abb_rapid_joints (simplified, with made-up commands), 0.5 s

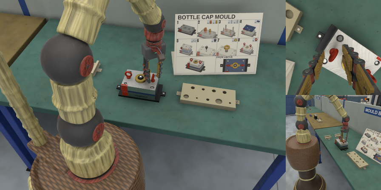R joints -9 5 36 102 0 37 -50, 506 79 981, -1 0 -100, -86 51 1, 42. Torso joints 273. Base. Camera -203 -402 1807, 53 40 -75, 59 -81 -2
MoveAbsJ [-9.2,5.4,35.7,102.3,0.3,36.7,-50.2], v10, fine, tool0;
g_MoveTo 41.6;
Set_torso [273.3];
Set_base [0.0,0.0,0.0];

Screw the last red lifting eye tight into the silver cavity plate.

MoveAbsJ [-9.2,5.5,35.7,102.2,0.3,36.7,-115.5], v10, fine, tool0;
Set_base [-0.2,-0.1,0.0];
